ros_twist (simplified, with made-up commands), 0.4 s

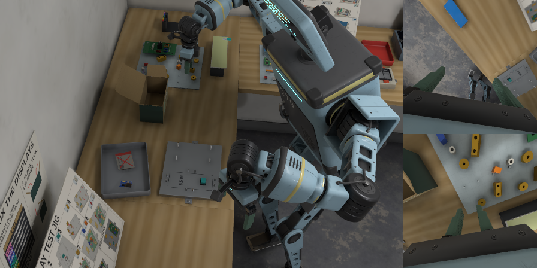R 304 -512 91, -1 0 -100, -60 -80 1, 31. L 512 361 306, 0 0 -100, 17 -98 0, 110. Base. Camera 958 1077 1430, -30 -64 -71, -93 38 5

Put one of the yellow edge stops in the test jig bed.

right_twist: {linear: {x: -0.081, y: -0.166, z: -0.043}, angular: {x: 0.00, y: 0.00, z: -0.05}}
right_gripper: {position: 0.031}
left_twist: {linear: {x: 0.000, y: 0.000, z: 0.000}, angular: {x: 0.00, y: 0.00, z: 0.00}}
left_gripper: {position: 0.110}
cmd_vel: {linear: {x: 0.000, y: 0.000}, angular: {z: 0.000}}
